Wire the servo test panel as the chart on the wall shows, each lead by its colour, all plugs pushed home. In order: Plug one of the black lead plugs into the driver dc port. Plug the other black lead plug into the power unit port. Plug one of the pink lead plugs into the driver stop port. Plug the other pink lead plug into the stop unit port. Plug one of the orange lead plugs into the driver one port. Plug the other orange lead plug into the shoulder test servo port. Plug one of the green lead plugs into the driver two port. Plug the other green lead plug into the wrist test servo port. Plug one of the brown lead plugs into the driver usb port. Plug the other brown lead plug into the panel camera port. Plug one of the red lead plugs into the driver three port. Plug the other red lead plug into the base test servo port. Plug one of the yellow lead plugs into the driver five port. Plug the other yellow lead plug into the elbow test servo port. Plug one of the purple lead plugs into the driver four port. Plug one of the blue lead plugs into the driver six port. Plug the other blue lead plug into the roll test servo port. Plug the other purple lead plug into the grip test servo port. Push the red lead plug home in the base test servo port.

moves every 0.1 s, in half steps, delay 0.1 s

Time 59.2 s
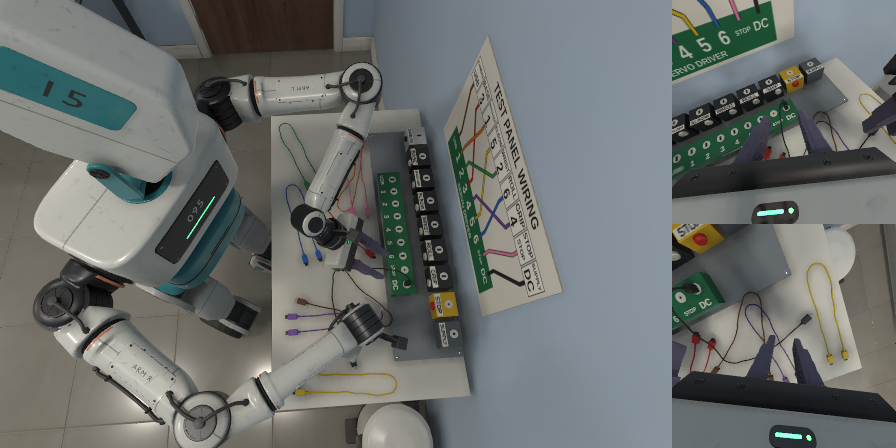C570 R512741264499600500444499417033e446665226 L528728306567571477468500405062e513654382

R545556512499564497500 L481490513501520498500e495486544
R526546504499546497500
R515528500499526496500
R506512500 L499502502
R502502501501502498500
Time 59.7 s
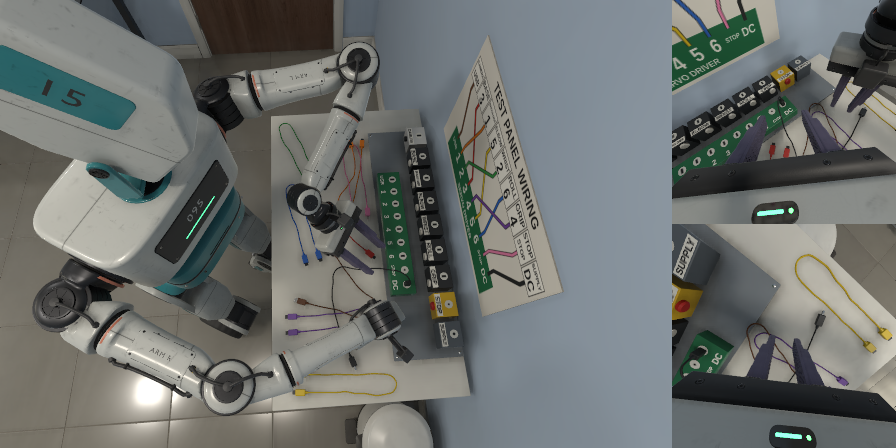C570 R521752266500600500414500449033e452672238 L525726308564570469456500410065e512651393

hold
hold
B500500495
B500500481
L501500498 B500500464
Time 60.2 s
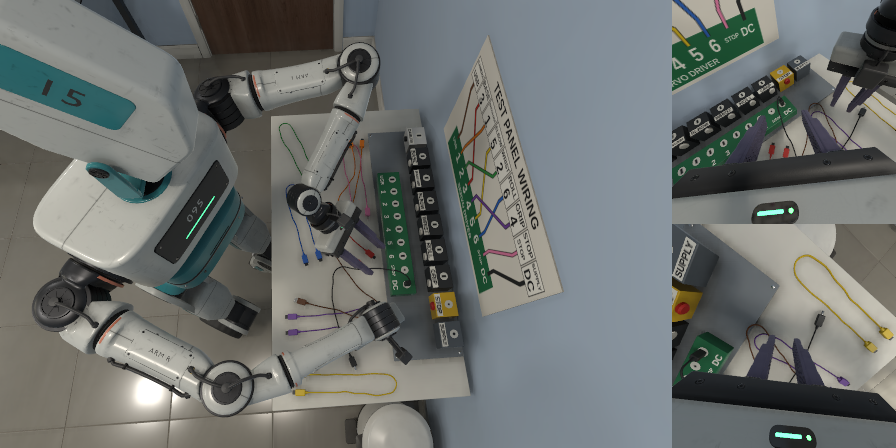C570 R520752265500600500413500451033e452672237 L525726307563571468455500411065e512651392

R499500497 L499500496 B500500453
R499500497 B500500455
B500500467
B500500485
R501500503 L501500503
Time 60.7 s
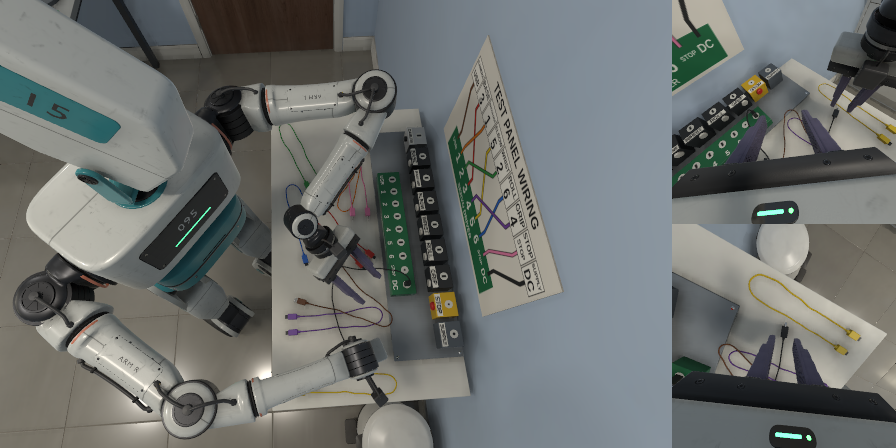C570 R509752248501600500407501463033e437672230 L520726289558571460443501418065e520651375

R501500503
hold
L500500500
hold
hold
R502512494
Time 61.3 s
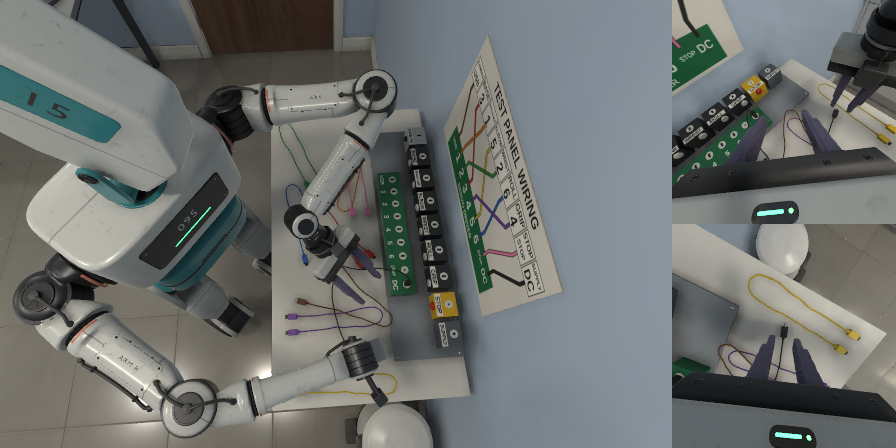C570 R509752248500600500407500463033e437672230 L520726289558571460443500418065e520651375

R504524489
R508540482500498500500
R511548478
R507548483
R503540490500500500500
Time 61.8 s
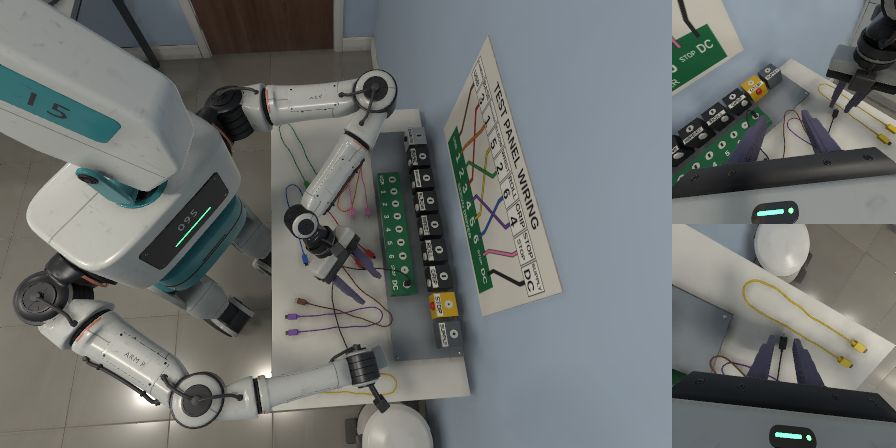C570 R511761244500600500407500463033e438676233 L520726289558571460443500418065e520651374

R501528496
R501516498
R500508500
hold
hold
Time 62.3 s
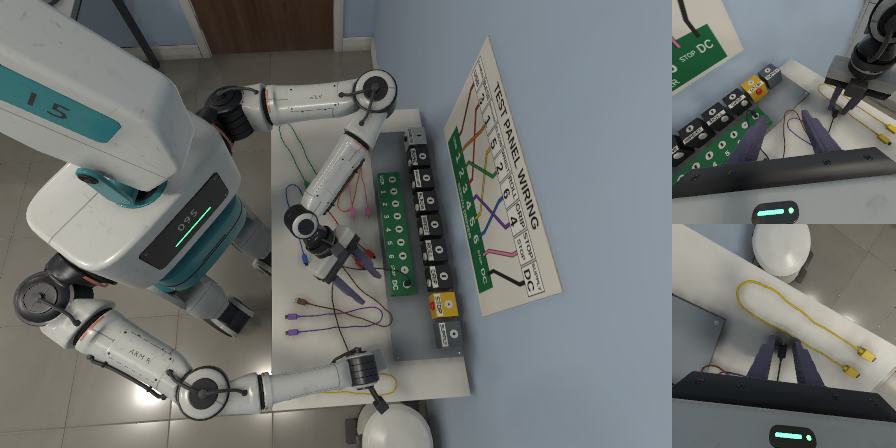C570 R511766243500600500407500462033e439680236 L520726289558571460443500418065e520651374

hold
hold
R500500500500500500467
hold
hold
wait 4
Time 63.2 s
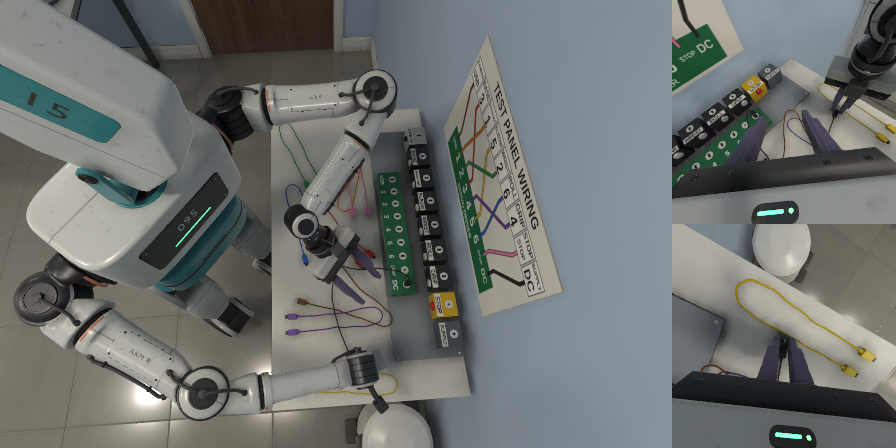C570 R511766243500600500407500462015e439680236 L520726289558571460443500418065e520651374

hold
R500490500502500501500 L487500494493490502500
R499476504504500501500 L469502486484476505500
R498460512516504501500 L445504476470460509500
R495450524530510503500 L427504471458446512500e486560385
R489446534542514505500 L418504466452440512500e473572372
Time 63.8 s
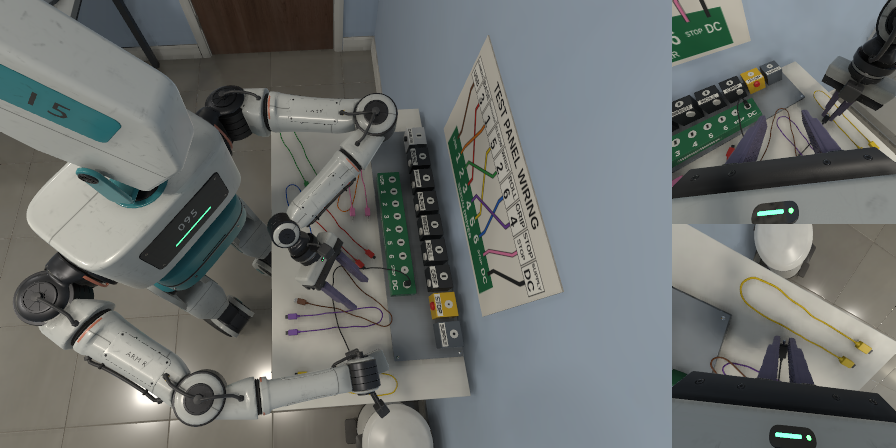C570 R511760245499600509406502465015e438678234 L511726286563567462463483409065e520656364

R486446544550516507500 L420504467452442512500e458574378
R485450550556516509500 L438502477462454509500e458548405
R483456555557516512500 L461502486475470505500e468516435
R482460559555516513500 L482500492487486502500e483498467
R478466564555514513500 Le496500492
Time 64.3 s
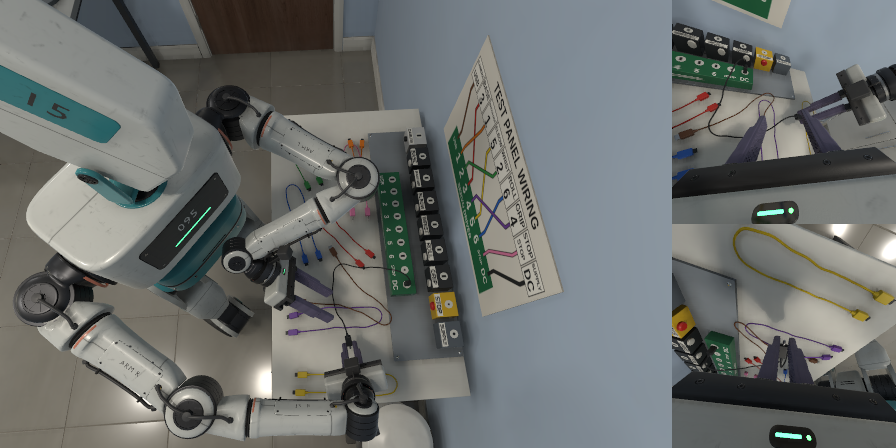C570 R507747258497584555402508482015e435680230 L494727279572561468504450413065e511670336

R478470562554512515500
R480472557550510515500
R486476546538506512500
R491484529525504508500
R494492513511502504500
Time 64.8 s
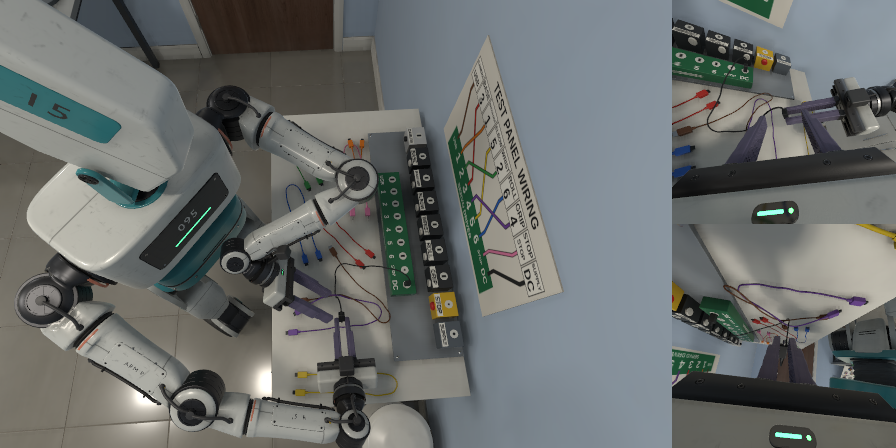C570 R502739273495553585400501494015e433688232 L494727279573561468505450414065e510670335

R497498503
hold
R500502500500500500500
hold
hold
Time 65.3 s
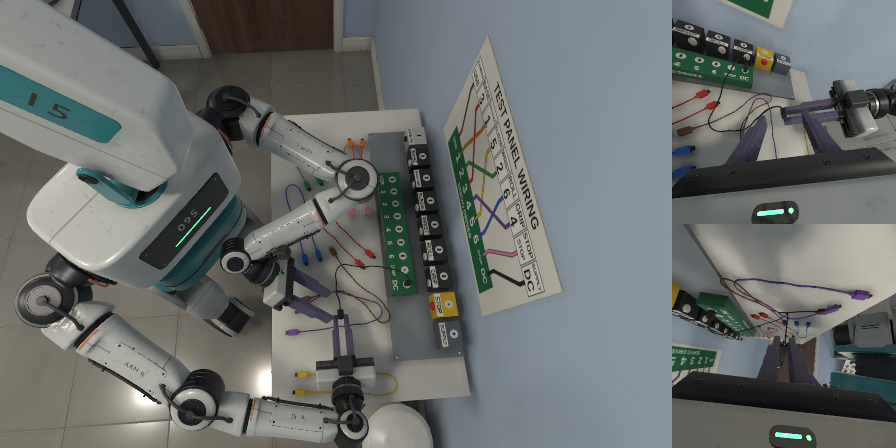C570 R501738274495550586400500494015e433690232 L494727279573561468504450414065e510670335

hold
hold
L512510495
L524522489
L534530485
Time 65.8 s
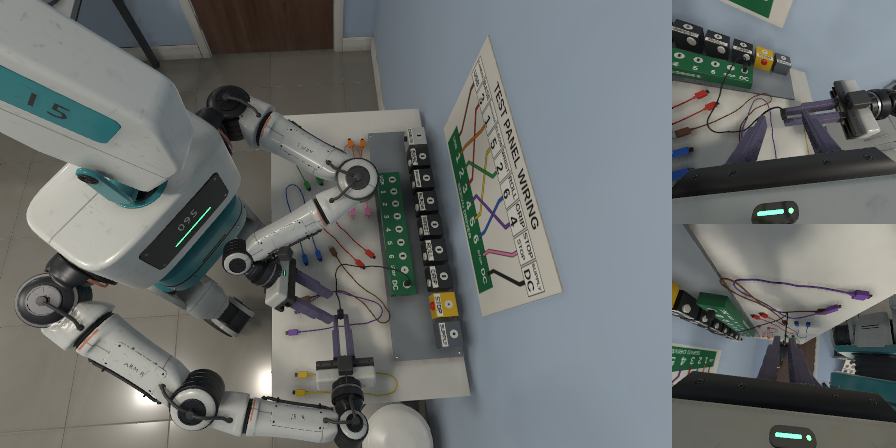C570 R501738274495550586400500494015e433690232 L496729278573561468505450414065e511670336

L536530486
L529524488
L517516493
hold
L502502501
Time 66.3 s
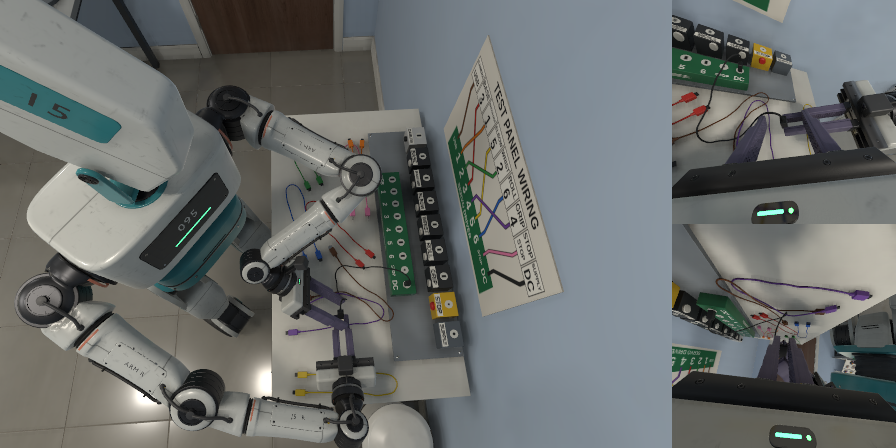C570 R501739274495550586400500494015e433690232 L503735275573561468505450414065e512672339

L500500500500500500460
L500500500500500500460
L500500500500500500460
hold
hold
L500500500500500500460
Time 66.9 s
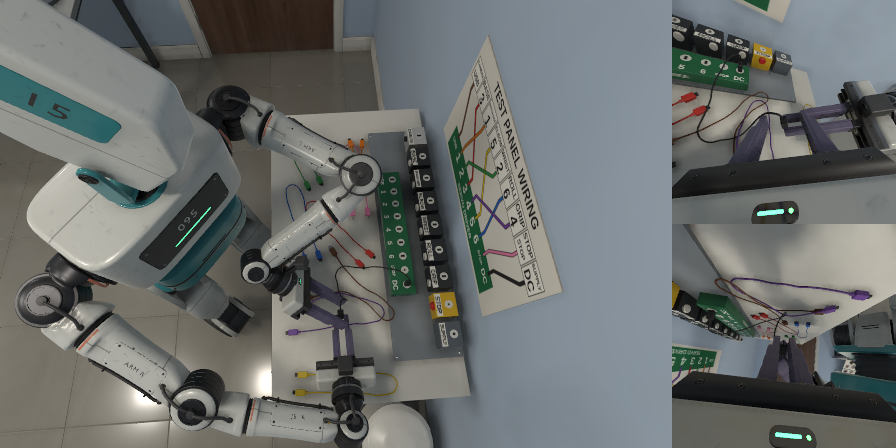C570 R501739274495550586400500494015e433690232 L504735275573561468505450414049e512672340

L500500500500500500473
hold
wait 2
R500500500500500500518
hold
hold
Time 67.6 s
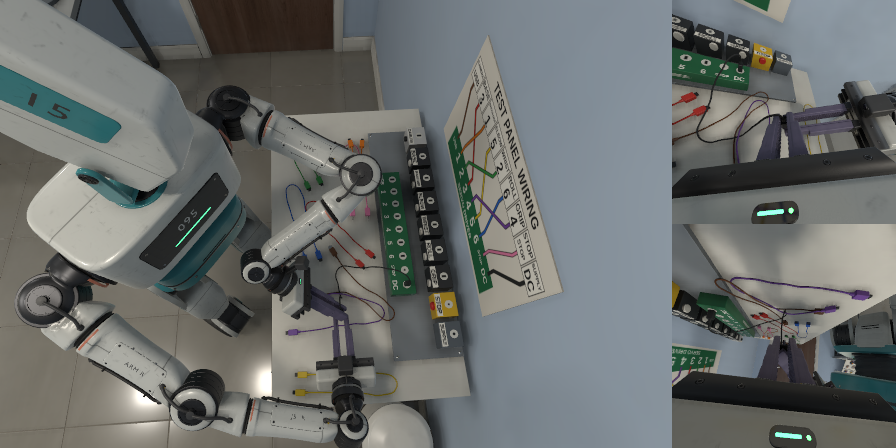C570 R501738274495550586400500494015e433690232 L504735275573561469505450414011e512672340

hold
hold
hold
R500496494
R501490484
R499484468499498497532 L503500499
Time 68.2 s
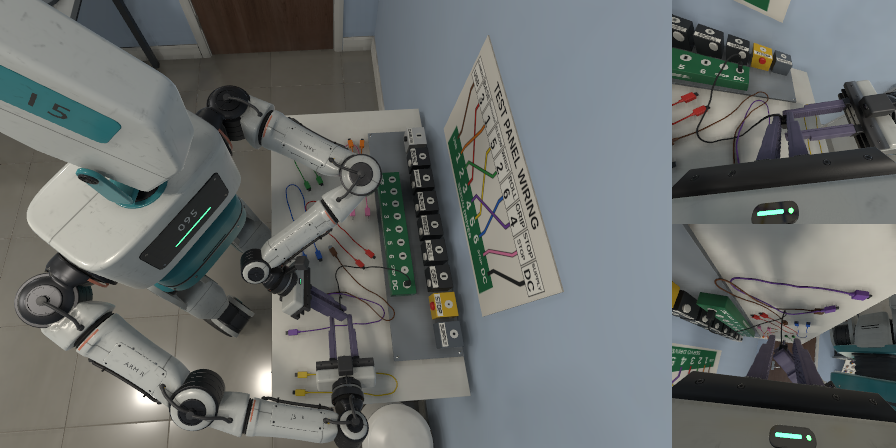C570 R501738273495550586400500494033e433690232 L504735275573561468504450414011e512672340

R495476455494494492500 L507500498502500501500
R486480452487488481500 L525498493506500502500
R471490459479478468500 L548496488510500501500e508474513
R460500469471468458500 L568496484513500500500
R454504473468462454500 L584494480517500499500
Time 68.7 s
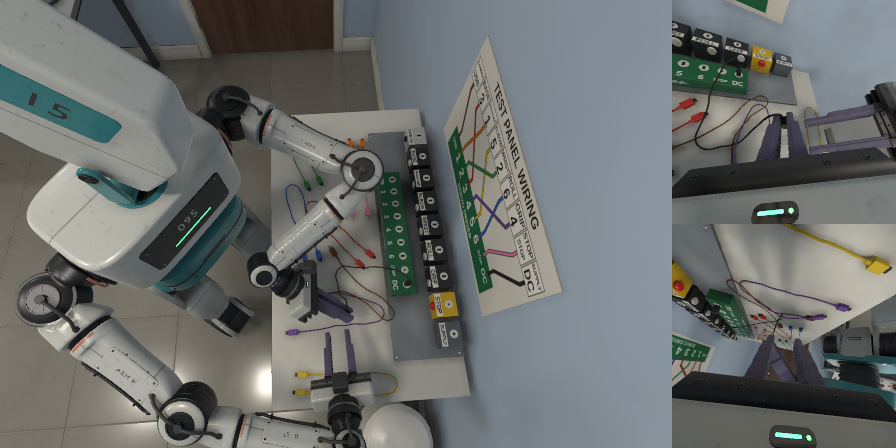C570 R498734263495559581402513484047e429685225 L509735274572563471505454411011e513669341

R453504475468458456500 L593494477519500500500
R453504475467456458500 L595494477519500500500
R453506475466452462500 L595492477519500500500e501480498
R453504475466450466500 L595492477519500500500e497484491
R453502475465448470500 L595494477518500502500e494492486
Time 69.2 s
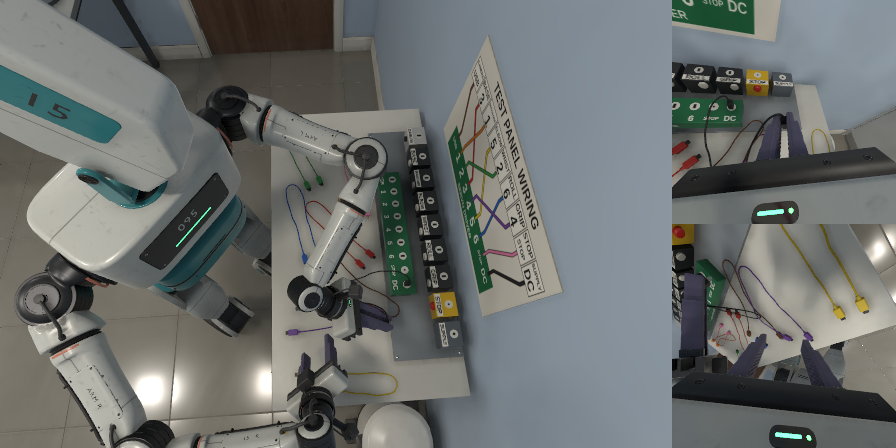C570 R486735255497583556429537440065e413682211 L534733268573567484506470405011e515663344

R454504473464446474500 L593496477516502501500e491494481
R454502473465444479500 L586500481516502501500
R452502472466442483500 L578510486518502502500
R455500471467442485500 L565526493518502502500
R456500474468444490500 L551536499516500501500
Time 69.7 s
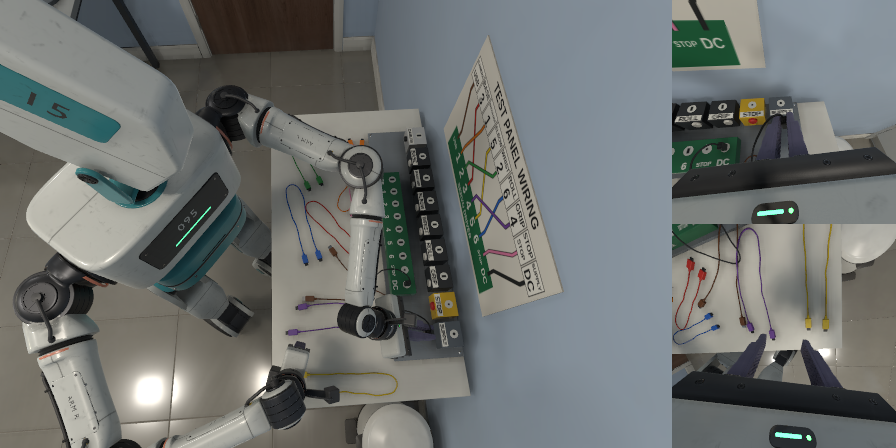C570 R473736248498597523479522405065e404676205 L559733263571570496506488401011e512663337

R465500479471454493500 L535536502515500500500
R475500486480468498500 L522526503511502499500
R486500491489482501500 L511516504506502500500
L504508501
R498500499
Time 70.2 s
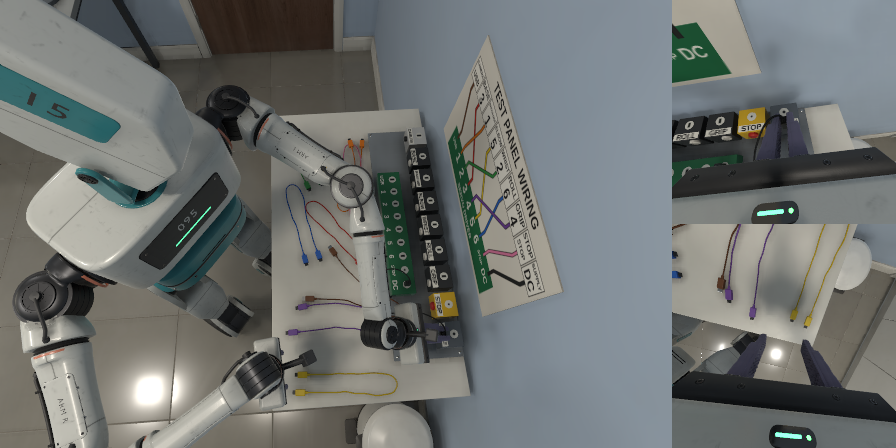C570 R465736243500600500517500401065e401672203 L568740263571571504505500400011e508669331

R500500500500500500500
hold
hold
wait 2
L513502500
L527502502
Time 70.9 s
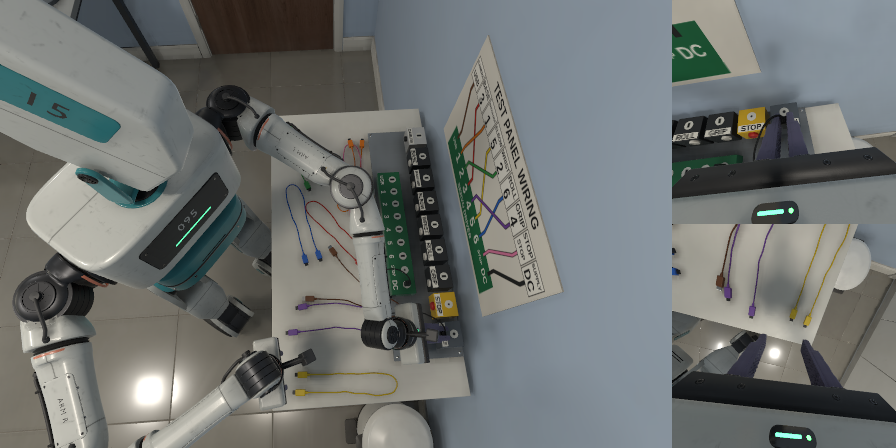C570 R464736243500600500517500402065e401672203 L568741263571571504505500400011e508669331

L537504503
L544504501
L535506501
L523510501
L511512499
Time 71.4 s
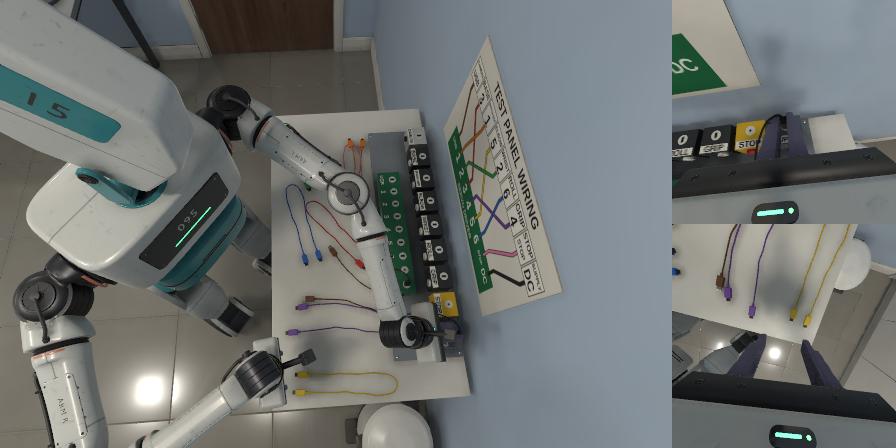C570 R465736243500600500517500402065e401672203 L578742264570571504505500400011e506672329

L504510499
L500510500
L498510499
L498510499
L500512500
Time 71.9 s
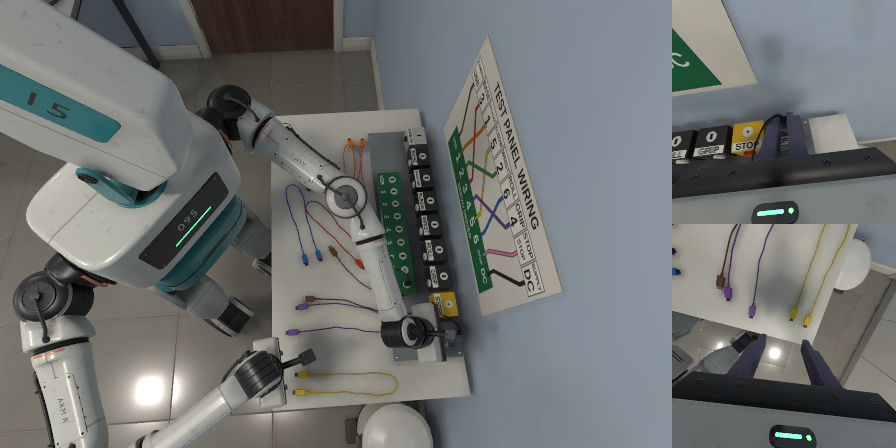C570 R465736243500600500517500402065e401672203 L579745264571571504505500400011e505674328

L502516501
L500520500
R500500500 L498524499
L498528499
L498526499
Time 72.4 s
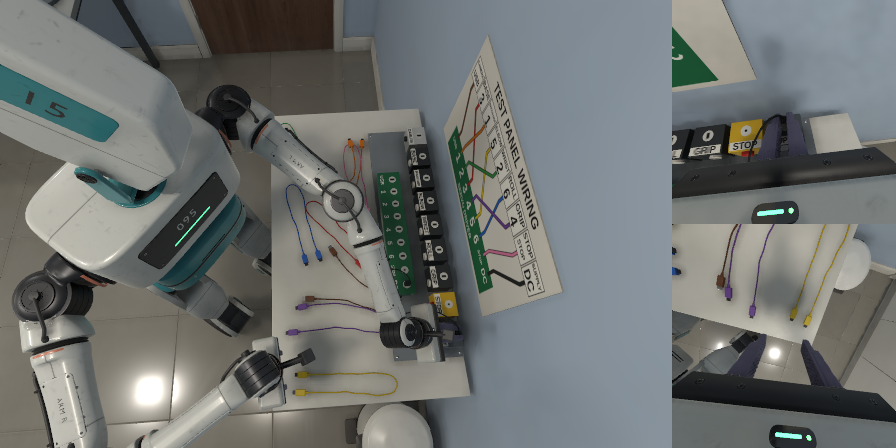C570 R464736243500600500517500402065e401672203 L579748264571570504506500400011e503676327

L498522499
L498524499
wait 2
L498514499
L498504499
L498500499
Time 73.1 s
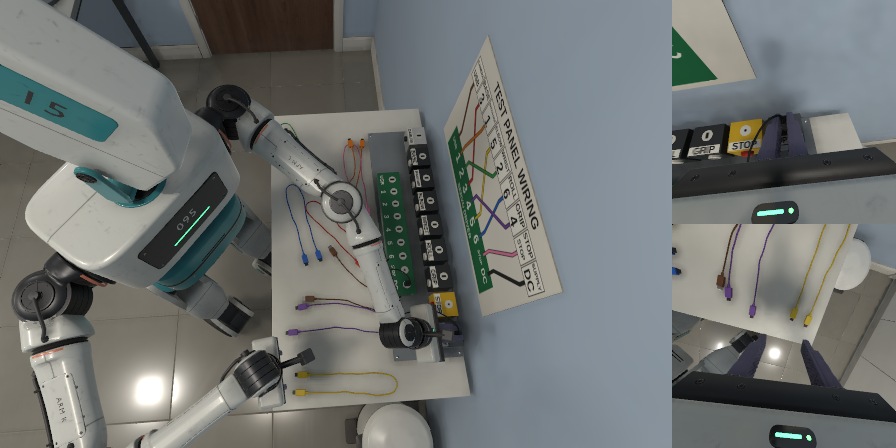C570 R464736243500600500517500402065e401672203 L579748264571570504506500400011e503677326

L498498499
L498496499
hold
hold
L498496499500500500514
L498496499500500500513
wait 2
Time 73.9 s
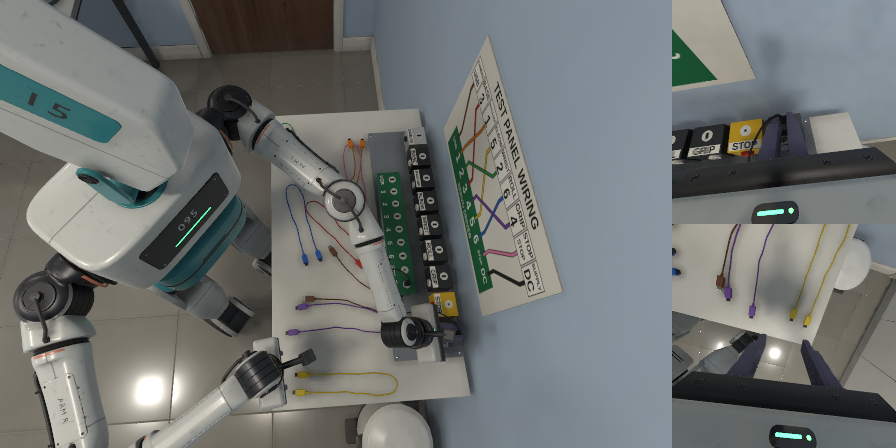C570 R465736243500600500517500402065e401672203 L579748264571571504505500400011e504676327

hold
hold
R503500499499504497500 L497496501
R506496495494510492500 L492488500
R514492490489520482500 L479472500
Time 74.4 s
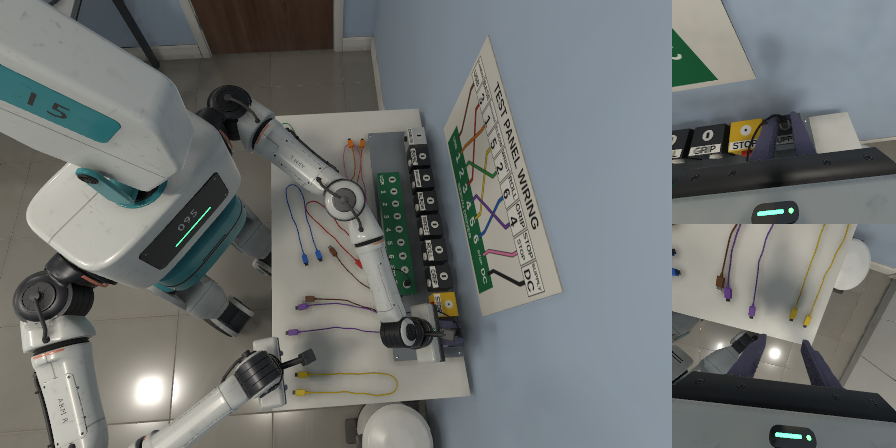C570 R465736243501600500516499401065e401672203 L578748264571571504505500400024e504676327

R524488484486532471500 L466456500
R529486482485540462500 L456444501499498502500
R529484480484542457500 L449440503499496504500
R530480478486542456500 L442448518493490510509
R532478479490542453500 L432470537485482521500
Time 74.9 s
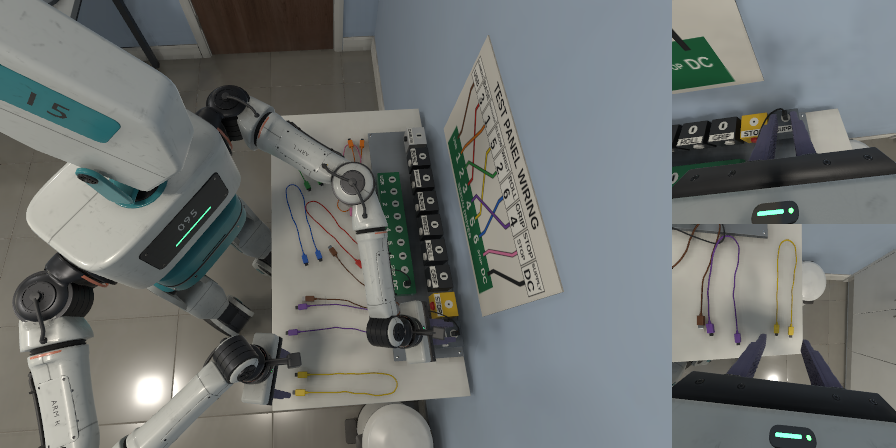C570 R471733238526595483484487402065e396673201 L569735264570571504506499400024e509666333

R529480480492540451500 L428490555480474529500
R527480479494536452500 L423506566476466537500e532486577
R524482482496528459500 L421512572475462540500e530494578
R516486488499520470500 L420514576479460542500
R510492495500512481500 L418516575482458543500
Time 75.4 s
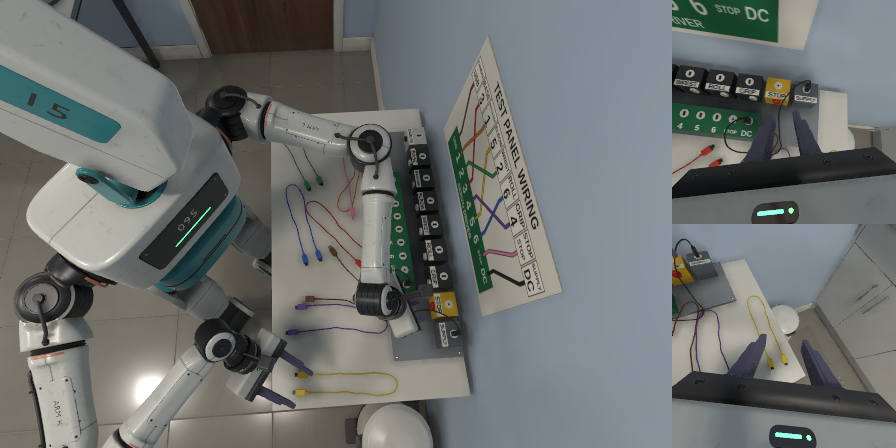C570 R478727233554576463447496415065e393678201 L549732278548588502533485407033e517661351

L416516574484456543500
L419512573489456541500
R500498500 L424510570492458539500
L436508558496464534500
R500500500 L454508540498476527500
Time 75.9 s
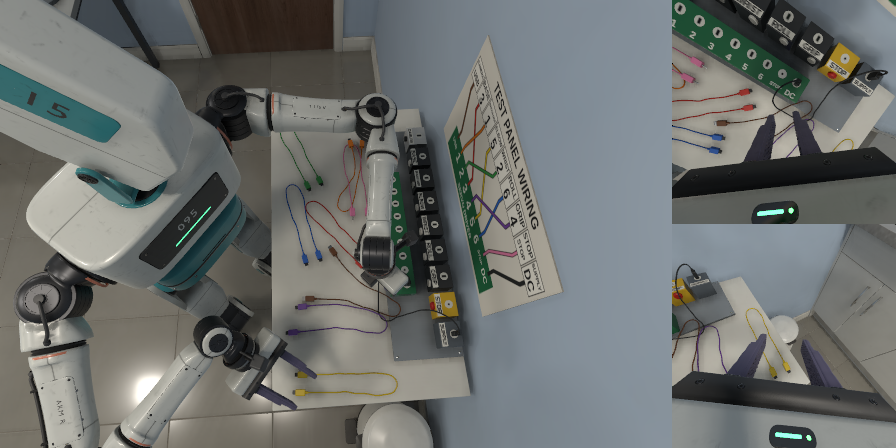C570 R480726232558571460443500418065e393680202 L527735298513599501570491429033e521665373

L472504523499486516500
hold
hold
L498502499
hold
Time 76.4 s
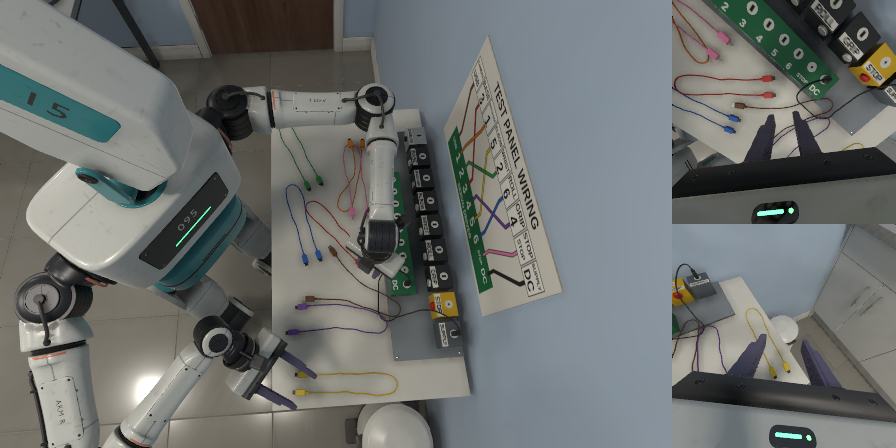C570 R480726232558571460443500418065e393680202 L521736304500600500579500439033e521666379

B500500503
B500500510
B500500520
L501500503 B500500530
B500500540
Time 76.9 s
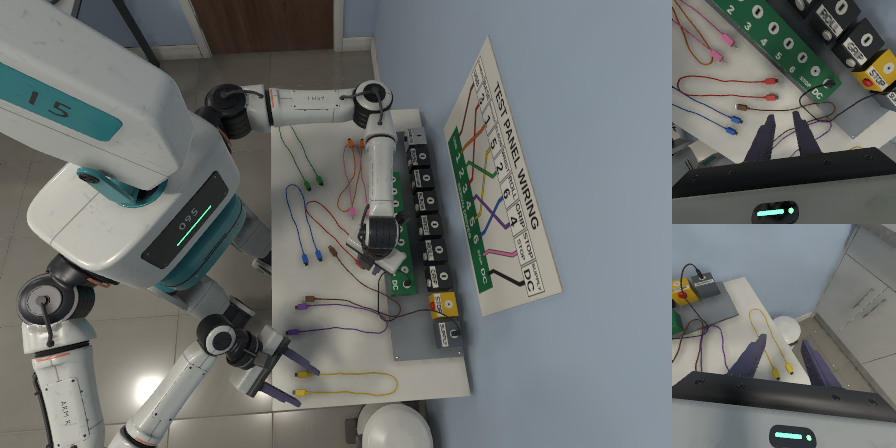C570 R483726235559571462445500416065e397680201 L521736308500600500581500441033e519667383

R501500503 B500500550
B500500558
L501500503500498500500 B500500564
B500500570
B500500574
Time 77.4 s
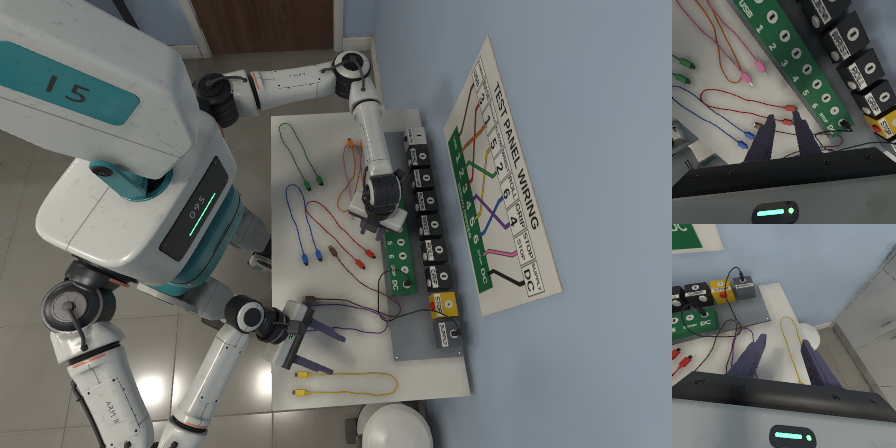C570 R500726253566571474463500407065e423680204 L524736333500600500591500459033e506667406

B500500577
R502500501 B500500578
R502500501500498500500 B500500578
B500500576
R498498499 B500500574
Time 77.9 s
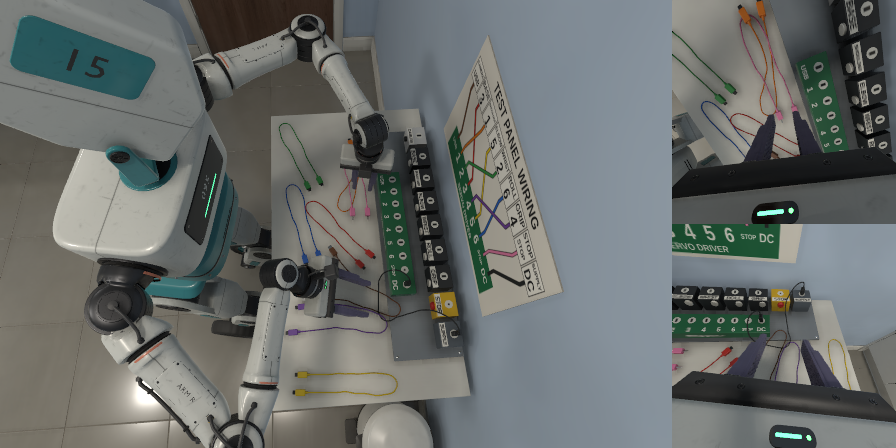C570 R519726287570571494492500400065e459680216 L518736369500600500599500487033e480667434

B500500569
B500500563
B500500556
B500500548
R501500498 L501500498 B500500539
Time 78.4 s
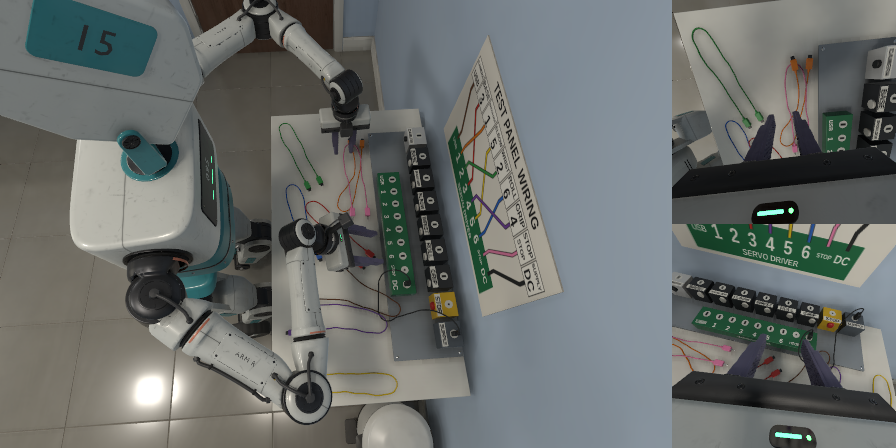C570 R526726318569571512517500402065e486680235 L504736398500600500599500513033e451667452

B500500530
B500500520
B500500509
R499500497500502500500 L501500498500502500500
hold
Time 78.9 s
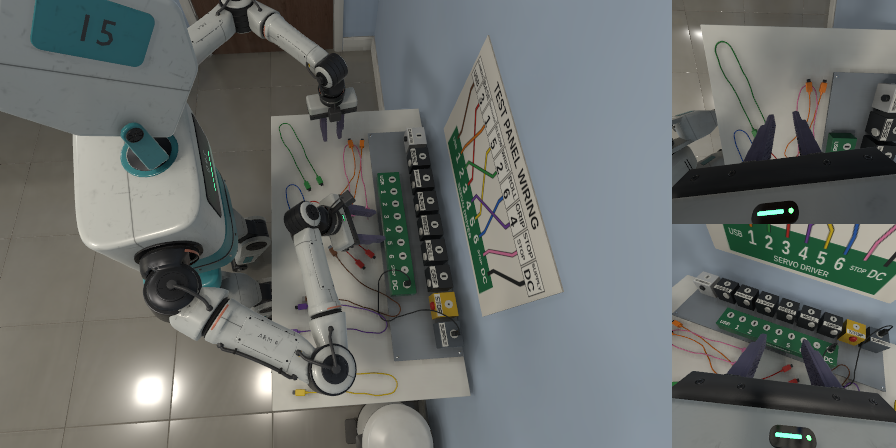C570 R527726331568571519527500404065e495680244 L497736408500600500597500523033e439667456

R500500500
hold
hold
L513504510
L529510522
L548522534
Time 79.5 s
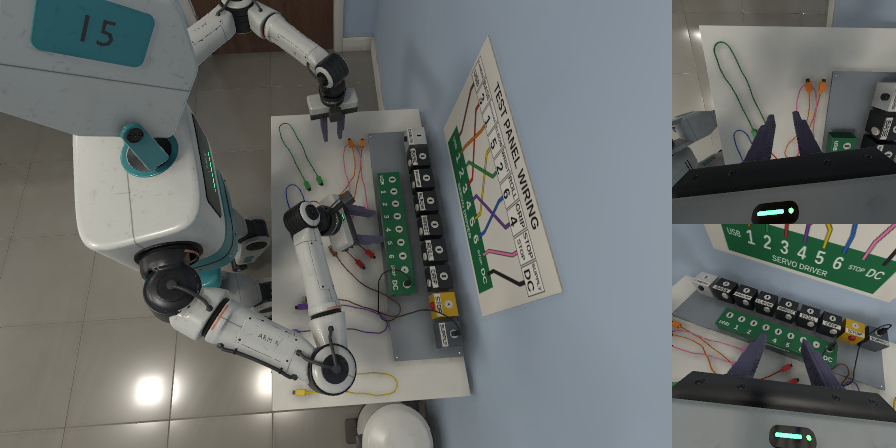C570 R527726331568571519526500404065e495680244 L499736409500600500598500521033e440667456

L560534544500498500500
L553550539
L541560530
L527550521
L515536513
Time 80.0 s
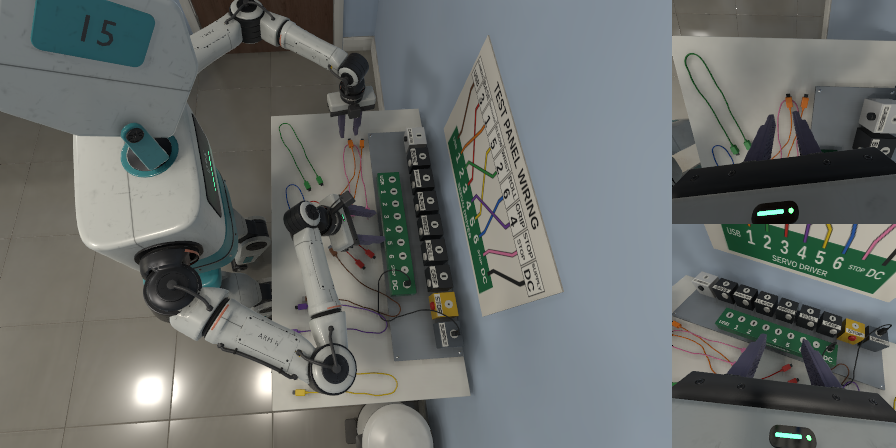C570 R527726331568571519526500404065e495680244 L512747418499600499597501522033e445672451

L506518506
L502506501501498498500
hold
hold
hold
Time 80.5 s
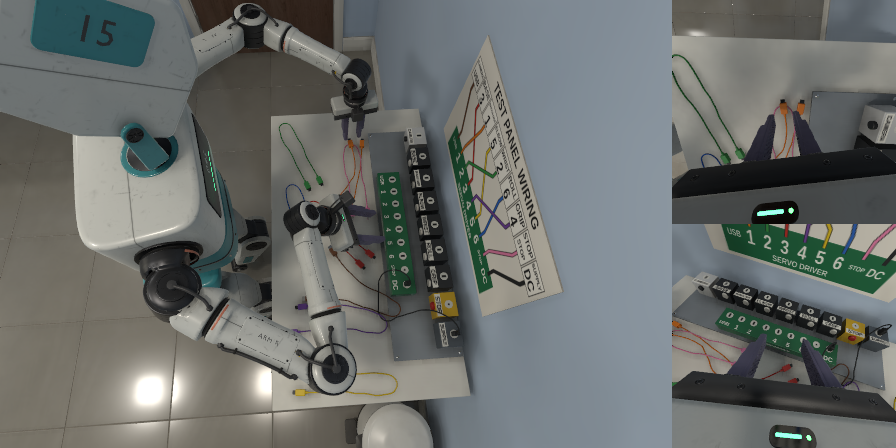C570 R527726331568571519526500404065e495680244 L513752420500600500597500523033e446674450

L499518510500500500495
L497538518500498500500
L494552519
L495556517500498500500
L496546511
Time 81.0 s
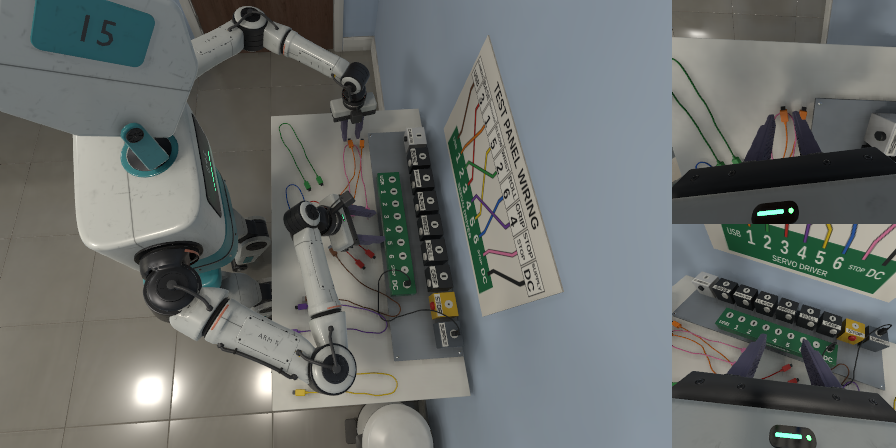C570 R527726331568571519526500404065e495680244 L513759423500600500597500524030e445677451

L499530504
hold
hold
L501500498
hold
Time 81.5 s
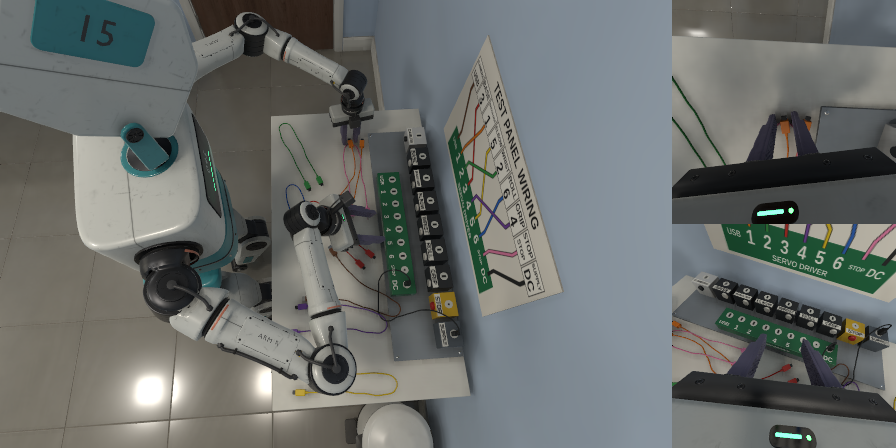C570 R527726331568571519526500404065e495680244 L512766424500600500597500525028e444680450

hold
hold
L500500500500500500472
hold
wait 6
L501490498
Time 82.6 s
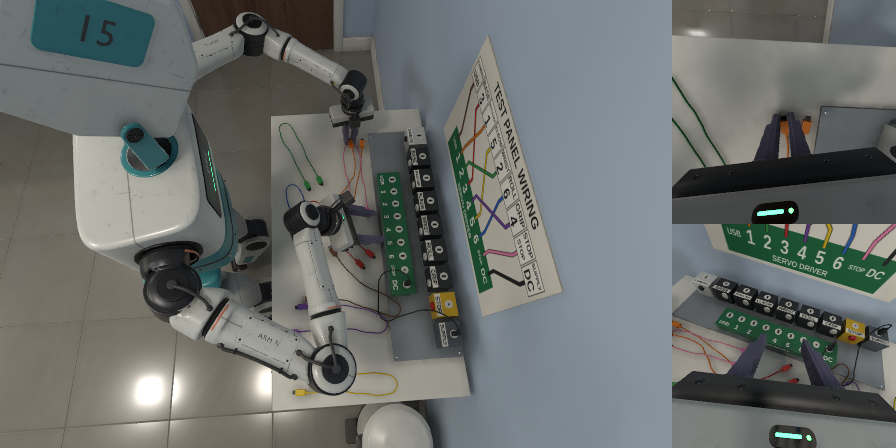C570 R527726331568571519526500404065e495680244 L512766424500600500597500525015e444680450

L500480494
L502468482500502500500
L502466467500506500500
L504482455500508500500
L506504454500508500500
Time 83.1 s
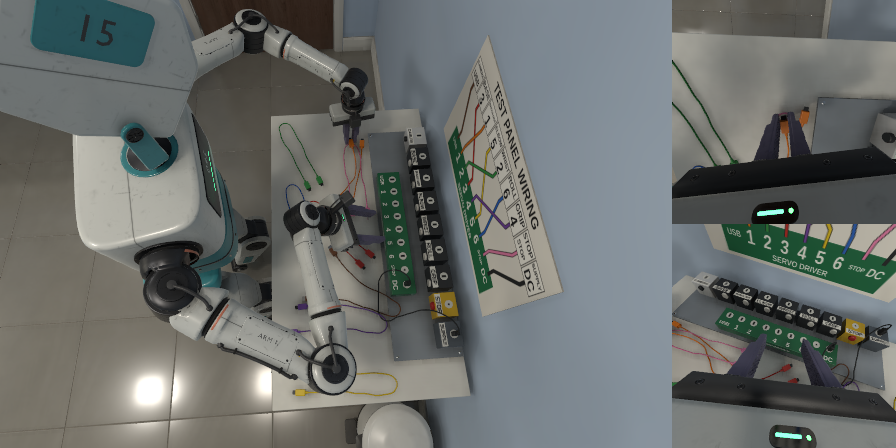C570 R527726331568571519526500404065e495680244 L513760420500600500597500523015e445678450

L505526464500506500500
L503538476500504500500
L501530490
L499516496
L500506500
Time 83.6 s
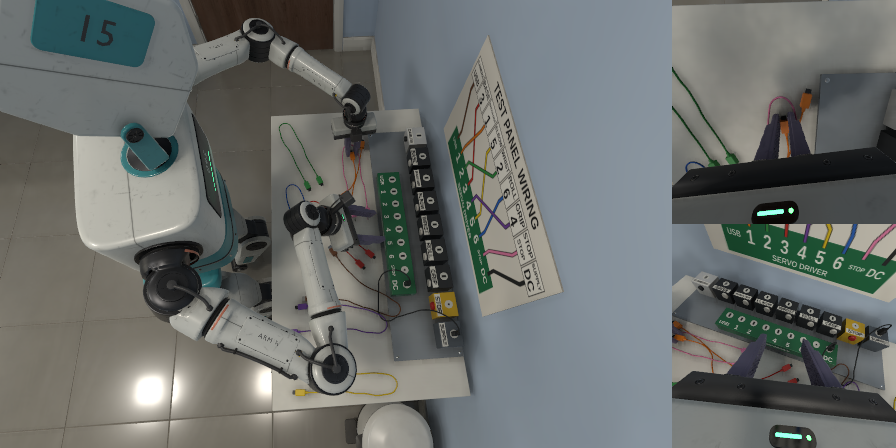C570 R527726331568571519526500404065e495680244 L514766412500600500598500518015e449681446

hold
hold
hold
hold
L500500500500500500514
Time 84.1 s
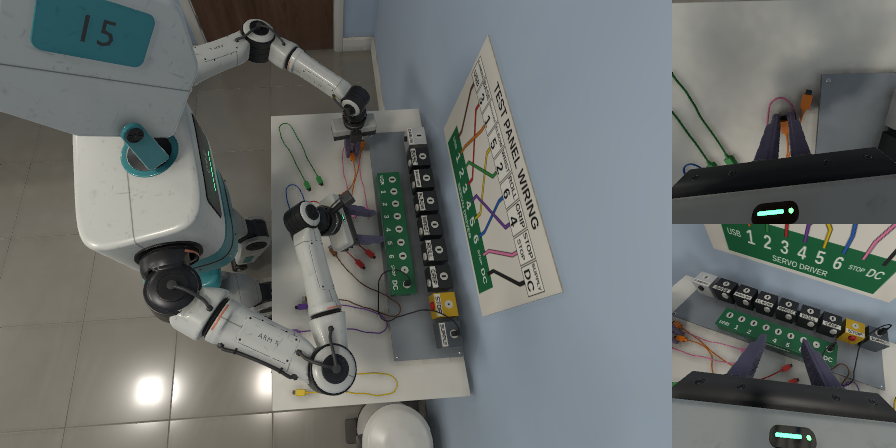C570 R527726331568571519526500404065e495680244 L514766412500600500598500518015e449681445

L500500500500500500509
hold
hold
hold
hold
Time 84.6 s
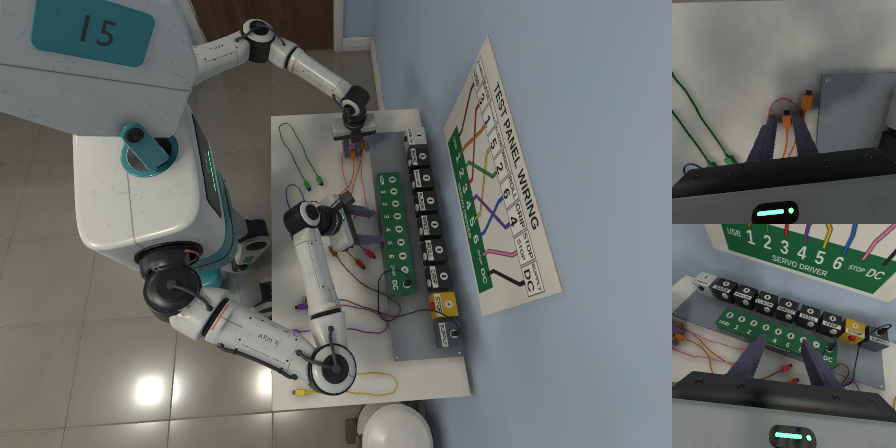C570 R527726331568571519526500404065e495680244 L514766412500600500598500518024e449681445

hold
hold
R502500492 L500492500
R506500481 L500478500
R510500461 L501458498500506500509
R515500438 L499438496500516500500e501464509
